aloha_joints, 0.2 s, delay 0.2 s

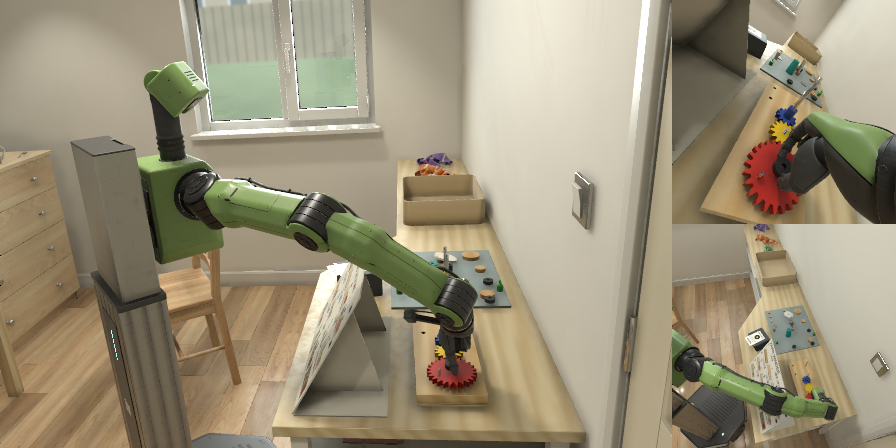R joints -55 101 49 64 69, 356 -631 66, 0 0 -100, 77 64 0, 9, tips 6 30 125, 21 65 125, 6 45 70, -10 42 61. Torso joints 621. Base. Camera -389 -1362 737, 52 79 -32, 82 -57 -6
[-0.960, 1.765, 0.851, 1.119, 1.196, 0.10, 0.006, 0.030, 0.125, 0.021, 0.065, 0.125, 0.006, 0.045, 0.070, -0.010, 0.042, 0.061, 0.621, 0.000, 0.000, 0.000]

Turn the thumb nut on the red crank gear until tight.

[-0.959, 1.764, 0.850, 1.119, 1.196, 0.00, 0.016, 0.030, 0.124, 0.015, 0.067, 0.125, 0.006, 0.045, 0.069, -0.010, 0.042, 0.061, 0.621, 0.000, 0.000, 0.000]
